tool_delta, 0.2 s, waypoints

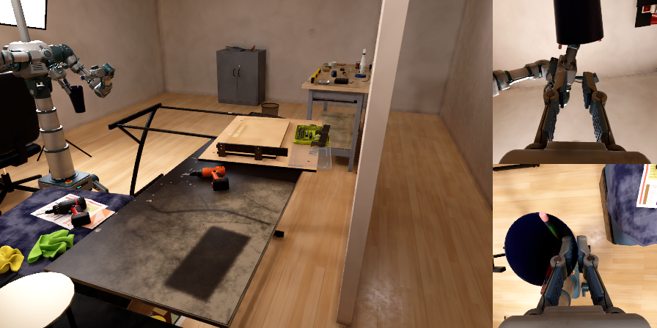R -1029 432 1952, 44 90 -5, -33 11 -94, 5. L -993 380 2098, -32 6 -94, 93 -18 -33, 21. Base. Camera 654, 0 42 91, 100 0 0

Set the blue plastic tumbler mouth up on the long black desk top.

R504499504500499500495 L503505499500500499500 B520501500
